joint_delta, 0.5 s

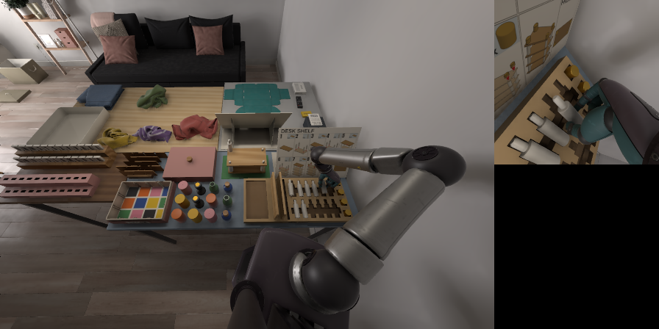R joints 26 68 43 96 94 -74 -59, 502 -54 76, -32 -2 -95, 40 -91 -11, 10, tips 15 29 124, 15 63 126, 7 45 63, -10 43 56, -22 42 51. Torso joints 797. Camera 8 179 868, 49 20 -84, 38 -92 0

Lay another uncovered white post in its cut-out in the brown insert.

R491524483477493499492490t501514496i502486496m500500500r500500500l500500500
